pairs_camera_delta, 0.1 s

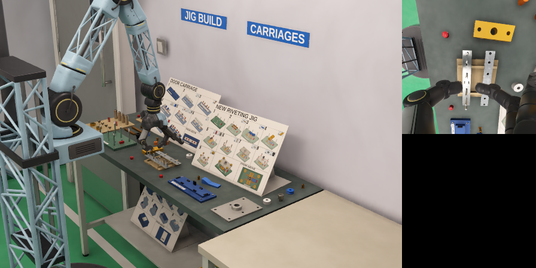R -207 65 2407, 0 93 37, 81 -22 54, 24, tips 0 -25 158, 30 124 157, 0 23 160, -30 124 158. Base. Camera 1011, 0 -93 -36

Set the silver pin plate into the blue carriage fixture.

position x=+0 y=+3 z=+1 rotation rx=+0.2 ry=-0.3 rz=-0.2 thumb thumb_x=+0 thumb_y=+0 thumb_z=+0 index index_x=+0 index_y=+1 index_z=-1 middle middle_x=+0 middle_y=+0 middle_z=+0 ring ring_x=+0 ring_y=+1 ring_z=-1 | base forward=+0 left=+0 turn_left=+0.0
